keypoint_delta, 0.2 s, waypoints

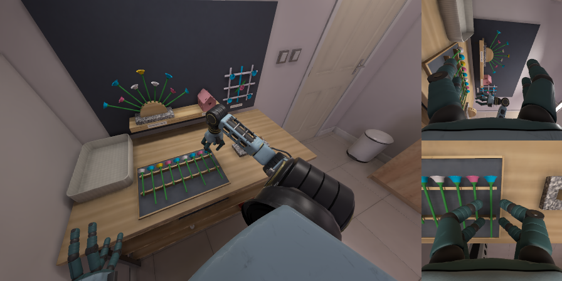R 9 524 506, -7 99 15, 92 0 39, 26, tips 19 -22 131, 19 20 130, -19 20 130, -19 -20 130. L -302 455 100, -34 -6 94, -4 -100 -7, 112, tips 19 66 131, 19 -66 131, -19 -66 131, -19 66 131. Base. Head -47 43. Camera 652, 0 69 73, 100 0 0

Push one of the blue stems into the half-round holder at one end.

R493545515510502466519502470t500498501i500503501m500503501r500497501 L500500500500500500500500500 B500500500 E500500
